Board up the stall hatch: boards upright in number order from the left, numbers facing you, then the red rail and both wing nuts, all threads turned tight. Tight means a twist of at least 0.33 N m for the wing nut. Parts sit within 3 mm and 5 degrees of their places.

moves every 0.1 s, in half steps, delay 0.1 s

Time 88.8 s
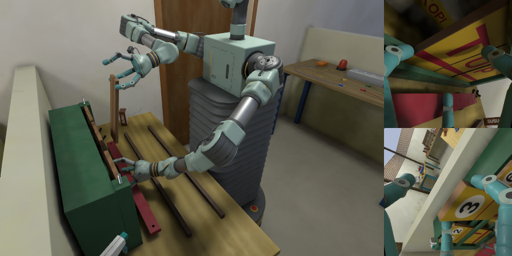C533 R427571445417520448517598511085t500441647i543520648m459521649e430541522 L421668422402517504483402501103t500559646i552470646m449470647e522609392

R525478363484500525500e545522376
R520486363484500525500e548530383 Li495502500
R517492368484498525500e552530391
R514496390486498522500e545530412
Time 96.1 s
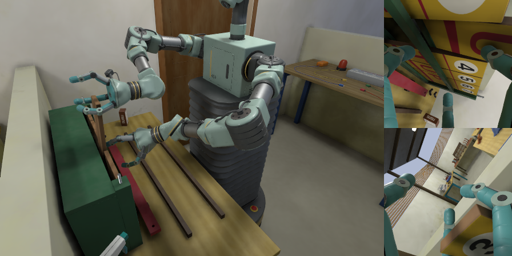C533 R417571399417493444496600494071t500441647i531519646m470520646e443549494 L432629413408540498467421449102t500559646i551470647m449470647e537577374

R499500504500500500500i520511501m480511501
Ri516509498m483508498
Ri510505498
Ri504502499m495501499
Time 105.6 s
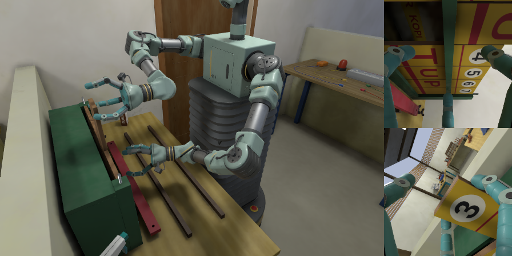C533 R425580404415501447501600499085t500441647i543521649m459520648e443554493 L437645419402500481509413451102t500559646i551470647m449470647e541616386

R497584501514500478500 L499494502
R497590501520500470500 L489486495
R497590501522500466500 L476478489
R497580501521500468500 L463472483
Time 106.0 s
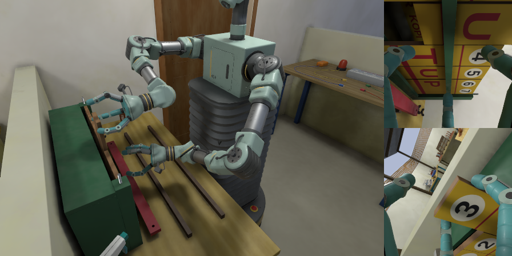C533 R424594404416514447513599507085t500441647i543520649m459520648e443559492 L436644419402500481509413451102t500559646i551470647m449470647e540616386

R496568502516500475500 L456468479
R499552502509500482500 L459470478
R502542504 L465474480
R502526504 L475482484
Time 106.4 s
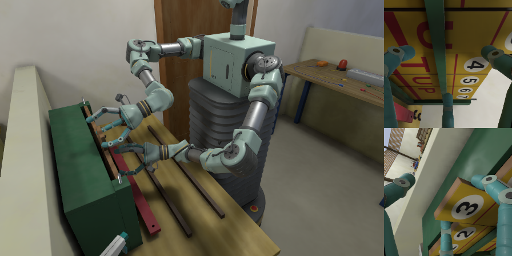C533 R423605403419529449525596515085t500441647i543520649m459520648e442561492 L430641416402500481509413451102t500559646i551470647m449470647e537613385

L483488486
L491494492e491488499
Le493490500
hold
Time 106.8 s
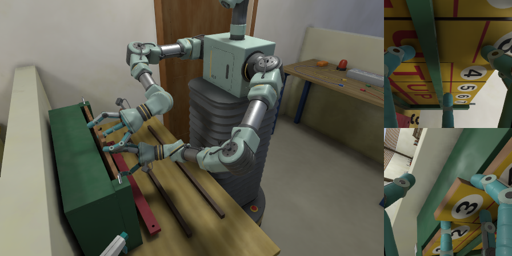C533 R423609403419531450527595515085t500441647i543519649m459519648e442563492 L427639413402500482509413451102t500559646i551470647m449470647e535610385

L498496499500500500500
hold
Lt500501501
Ri492499499m508498499
R502496504i500501500m500501500 Lt500502501
R502494504t500498500i501501500m499501500 Lt500502500
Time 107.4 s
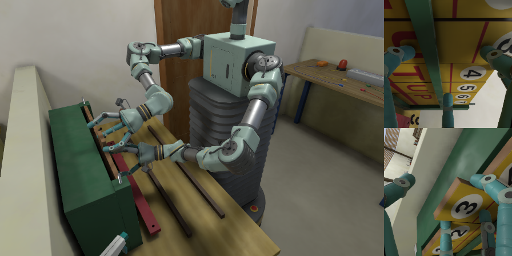C533 R423609403419531450527595515085t500441647i543519649m458519648e442563491 L427639413402500481510413451101t500558647i551470647m449470647e535610385

Rt500497500i502502500m498502500 Li501501500
Rt500495500i503503500m497502500 Lt500502500
R499494504t500497500i503503500m497502500 Lt500502500
R499494504t500501500i503502500 L497500501
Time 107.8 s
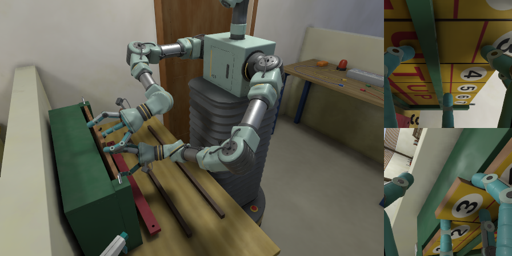C533 R424608403419531449527595515091t500438647i545520649m456520648e442563492 L427639413402500481509413451103t500559647i551469647m449470647e535610385

R501492503t500504500 L497508501i500502500
R507492507t500505500 L497518501
R517490514i503503499m498503499 L497524501t500501499i500503500
R529492521t500503500i503505499m496506499 L497528501t500500499
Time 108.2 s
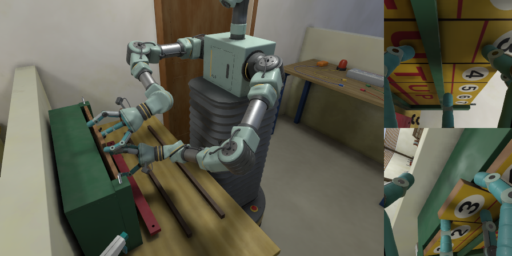C533 R424608404419531450527595515092t500440647i548522649m454522648e442563492 L427640413402500481509413451103t500561647i551470646m449470647e535611386

R533492526501500498500i501505499m497505499e499490502 L496530502t500499500
R536492536506498494500i500504499e495484508 L498530503t500498500i502499500
R540492545509498489500t500501500i499502499m500502499e493472515 L499528502
R537494557513498484500e486470525 L501530503t500497501i503498501
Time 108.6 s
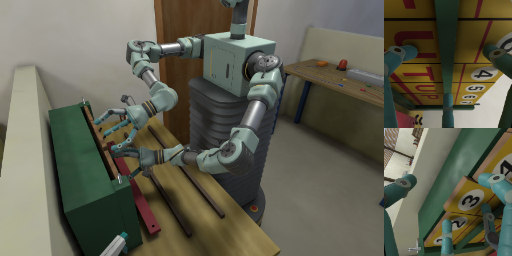C533 R429607407420532449528595516097t500443647i549527648m451527647e442561492 L426645413402500481510413451102t500561646i550473646m449470647e535613387

R528500566516500479500e480470535 L504530505i503497501
R508506579517500478500e468476553 L514524511i504497501
R482518593516500475500 L528516519
R460528605517500473500 L550510518i501499500
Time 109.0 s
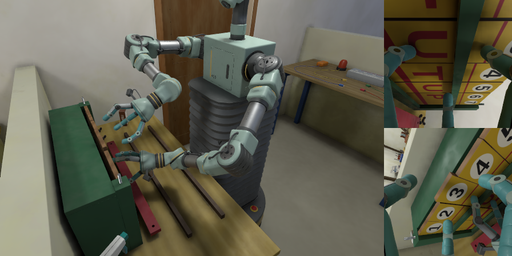C533 R433607417424544452537590524096t500444647i549528647m451528647e439556497 L427650413402500481509413451102t500559647i552471647m449470647e535616389

R450532610517500473500 L572502511t500501500i499500500e547504483
R451530602516500475500 L580500497e556498477
R460526584513500480500 L576498492e554494476
R472518558509500487500 L558498492
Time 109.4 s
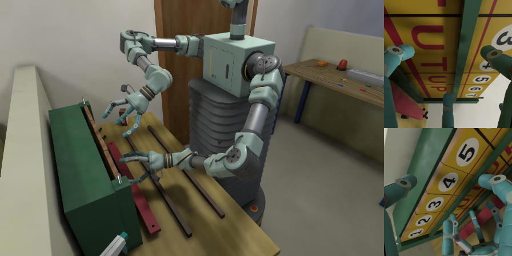C533 R426613435432560457550580532096t500444647i549528647m451528647e429555517 L438651415402500481509413451103t500559647i552470647m449470647e544618386

hold
R494502513502500497500 L514496497
hold
R501498503
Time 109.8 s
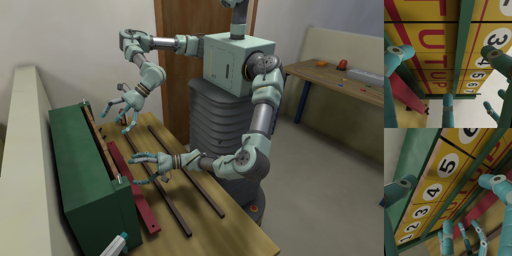C533 R423615440435564459554577535096t500444647i549528647m451528647e427556522 L443651414402500481509413451103t500559647i552470647m449470647e547617384

hold
R502500504t500504500i497499500m504498500 Lt500496500i498501500m503502500
R500512507503500495500t500511500i490495500m510495500 L502500501500500493500t500488500i491505500m510506500
R496530514509500487500t500508499i489494499m511494499 L503504499501500484500m510506500
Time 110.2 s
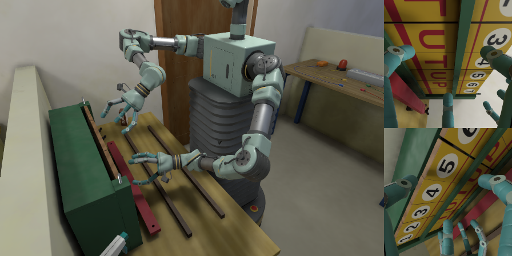C533 R423616440435564459554577535092t500446647i547527647m453527647e427556522 L443651414402500482509413451099t500557647i551471647m450471647e548617384

R490554522515500477500t500499500i499499500m502499500 L503508495502502471500i491505500m509505500
R486572529518500469500t500503500i498499500m502499500 L504512493502502461500t500497500i496502500m504502500
R484586532521500464500t500512499i486492498m513492498 L506514494502502453500t500497500i496502500m503502500
R483594534523500460500t500503500i498499500m502499500 L506516494504502450500t500498499i496502499m504502499
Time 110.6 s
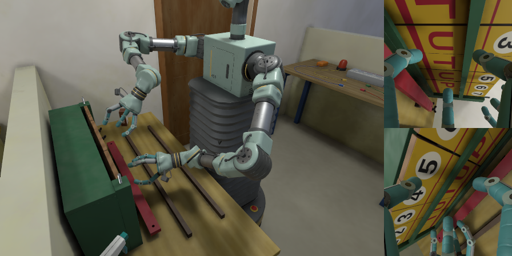C533 R421627444446577466565564542071t500455647i538522646m463522646e425561526 L444654412403519482492414450078t500547647i542476647m460477647e547611381

R483600534525500461500t500507499i493496499m507496499 L506516494502502449500t500490498i487508497m514508497
R483608537525500461500t500497500i506503501m494503501 L504516493502502449500t500499500i499501500m499500500e457422482
R484616535524500463500 L504516493502502449500m496498501e448418488
R484622535521500464500 L504516493502502449500i505497501
